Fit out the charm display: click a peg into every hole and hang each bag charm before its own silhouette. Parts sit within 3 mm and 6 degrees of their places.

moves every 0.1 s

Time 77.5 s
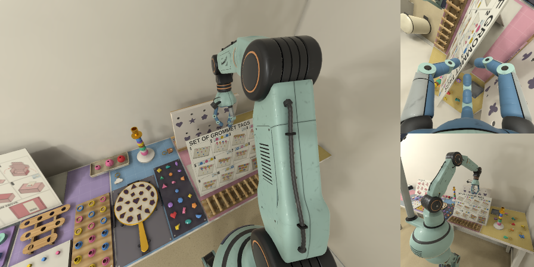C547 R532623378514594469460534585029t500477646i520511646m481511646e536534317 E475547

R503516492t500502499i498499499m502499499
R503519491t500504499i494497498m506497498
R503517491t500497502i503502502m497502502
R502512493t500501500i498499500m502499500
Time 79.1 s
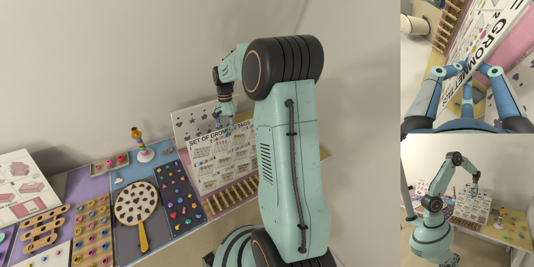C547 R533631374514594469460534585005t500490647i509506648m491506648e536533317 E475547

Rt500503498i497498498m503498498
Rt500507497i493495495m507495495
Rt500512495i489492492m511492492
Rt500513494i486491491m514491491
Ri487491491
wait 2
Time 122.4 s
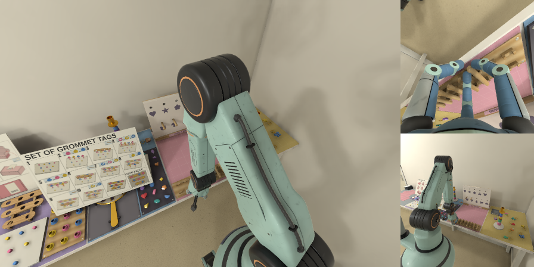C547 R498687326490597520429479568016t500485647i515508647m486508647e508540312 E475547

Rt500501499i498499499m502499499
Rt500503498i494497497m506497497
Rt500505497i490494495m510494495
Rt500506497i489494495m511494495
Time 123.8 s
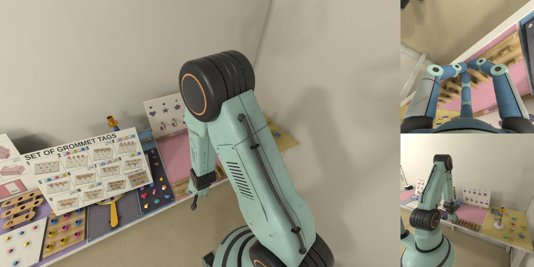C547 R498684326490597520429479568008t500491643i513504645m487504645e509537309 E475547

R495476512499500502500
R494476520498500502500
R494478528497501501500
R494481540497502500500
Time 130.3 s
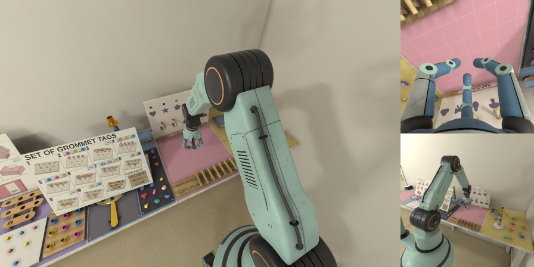C547 R490663379495600508409493541028t500477647i519511647m481511647e519539318 E475547

R510524447493486496500
R509526451494485497500
R509527455494485497500
R507525468496487498500
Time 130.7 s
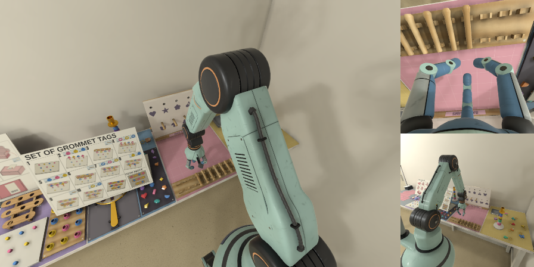C547 R495676354501600497402501517028t500477647i519511647m481511647e516539316 E475547

R504523481497490499500
R503520489
R503517492
R504510492500500500500
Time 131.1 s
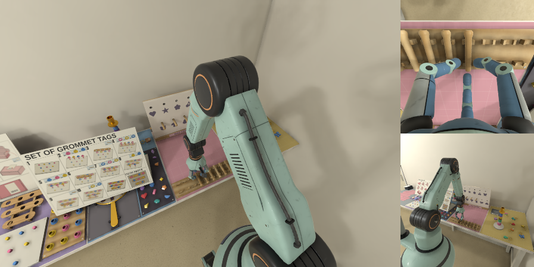C547 R497685347502600495400503508028t500477647i519511647m481511647e514543319 E475547

R504502491
R503493493501502501500
R501487495502506502500
R502488494504511502500
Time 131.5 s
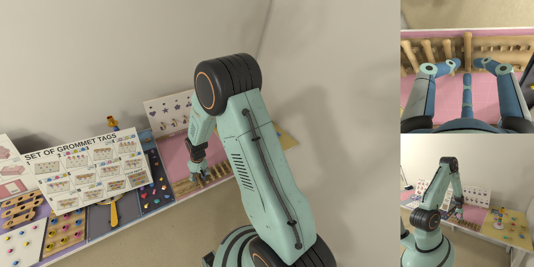C547 R498683344501600496401501512028t500477647i519511647m481511647e515540317 E475547

R503493490505516503500
R505497486506521505500
R507500483508524506500
R510500482508526506500
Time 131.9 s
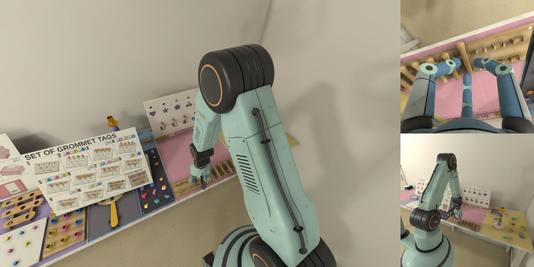C547 R500681339494600507409492541028t500477647i519511647m481511647e517536313 E475547

R510498482507525506500
R510498484506521506500
R509500487505516505500
R507506490503509502500
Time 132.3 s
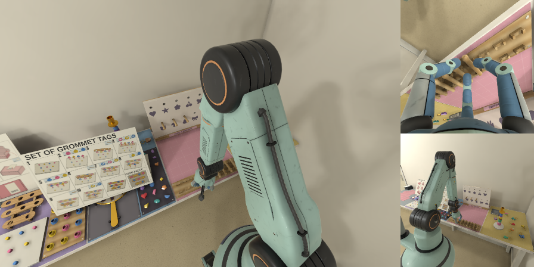C547 R505681332490598519428480566028t500477647i519511647m481511647e518533311 E475547

R505511492501503500500
R502509495500501500500
hold
hold
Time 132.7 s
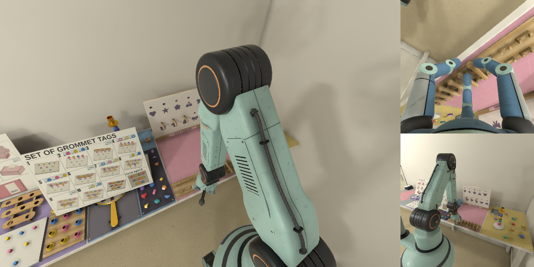C547 R506684330490597520430479568028t500477647i519511647m481511647e516536313 E475547

hold
R500504501
R499508501
R499509500
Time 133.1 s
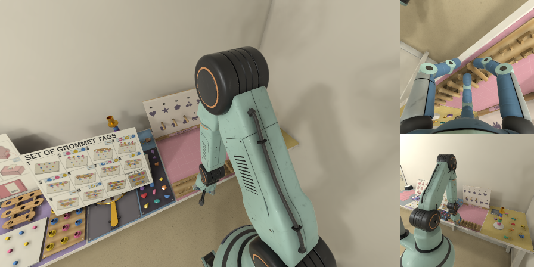C547 R506686330490597520430479568028t500477647i519511647m481511647e515538314 E475547

R500506499
R500503500
R500501500
hold
Rt500507500i495497500m505497500
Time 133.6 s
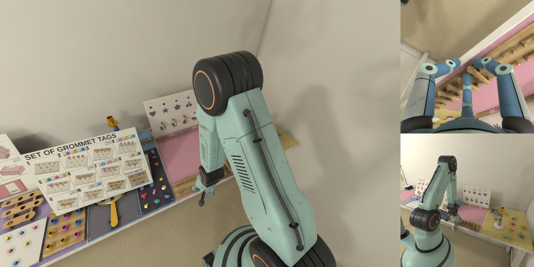C547 R506687330490597520430479568028t500477647i519511647m481511647e514539316 E475547

Rt500502499i498499499m502499499
Rt500506498i493496497m507496497
Rt500505500i496498500m504498500
Rt500504501m502499501
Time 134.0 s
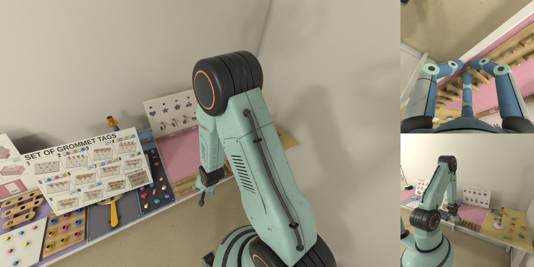C547 R506687330490597520430479568017t500484646i514508645m486508645e514539316 E475547

Rt500503501i503502501m497502501
Rt500500499i499500500m501500500
Rt500503498i495497497m506497497
Rt500507496i489494495m511494495
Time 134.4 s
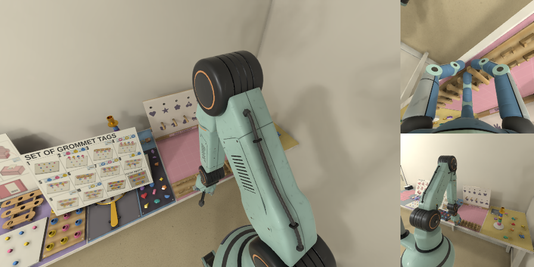C547 R506687330490597520430479568015t500486646i514508646m486508646e514539316 E475547

Rt500508496i488494494m511493494
Rt500506498
hold
Rt500502499m511497495
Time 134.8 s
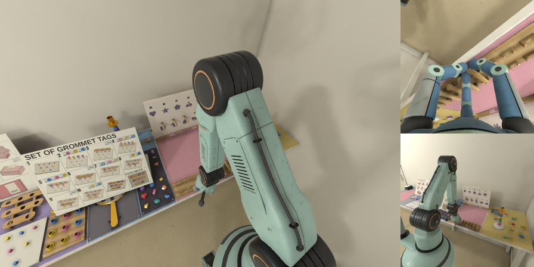C547 R506687330490597520430479568008t500492644i513504645m487505645e514539316 E475547

Rt500502499
hold
hold
R500493500
R499486502
